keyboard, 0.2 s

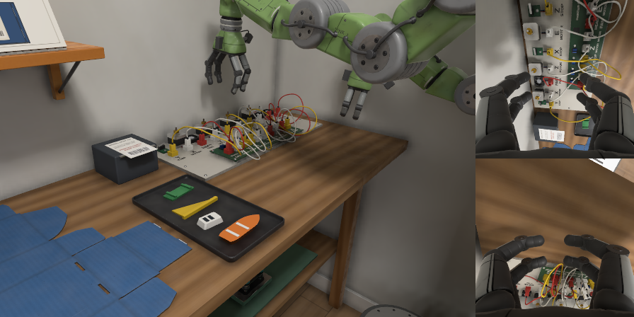R 343 328 1048, -17 99 -1, -36 -7 -93, 27, tips 19 -22 131, 18 21 130, -18 21 130, -18 -21 130. L -30 229 1041, -8 99 8, 73 11 -68, 77, tips 19 46 146, 18 -47 147, -18 -47 146, -18 47 147. Base. Camera 416, 1 41 91, 100 -1 0

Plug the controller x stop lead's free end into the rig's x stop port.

R> x1 L> d18 r2 s22 i1 j2
